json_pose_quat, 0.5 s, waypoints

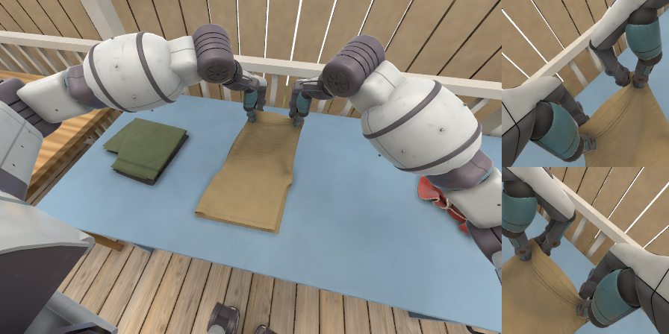R 683 69 1013, -3 5 -100, 87 49 0, 0, tips 22 47 153, 30 65 155, 7 63 154. L 656 203 1010, -1 -5 -100, -98 18 0, 0, tips 24 -45 154, 31 -66 156, 5 -59 154. Base. Head 22 55. Camera 187 27 1420, 53 21 -82, 37 -93 0
{"right": {"position": [0.683, 0.069, 1.013], "rotation": [0.025, -0.505, -0.863, -0.015], "gripper": 0.000, "thumb": [0.022, 0.047, 0.153], "index": [0.030, 0.065, 0.155], "middle": [0.007, 0.063, 0.154]}, "left": {"position": [0.656, 0.203, 1.010], "rotation": [0.022, 0.640, -0.768, 0.016], "gripper": 0.000, "thumb": [0.024, -0.045, 0.154], "index": [0.031, -0.066, 0.156], "middle": [0.005, -0.059, 0.154]}, "base": [0.000, 0.000, 0.000], "head": [0.383, 0.959]}

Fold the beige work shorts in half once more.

{"right": {"position": [0.675, 0.066, 1.019], "rotation": [0.026, -0.505, -0.863, -0.013], "thumb": [0.026, 0.083, 0.137], "index": [0.029, 0.040, 0.143], "middle": [0.007, 0.052, 0.149]}, "left": {"position": [0.648, 0.202, 1.016], "thumb": [0.026, -0.083, 0.137], "index": [0.029, -0.039, 0.143], "middle": [0.007, -0.048, 0.148]}, "head": [0.382, 0.959]}
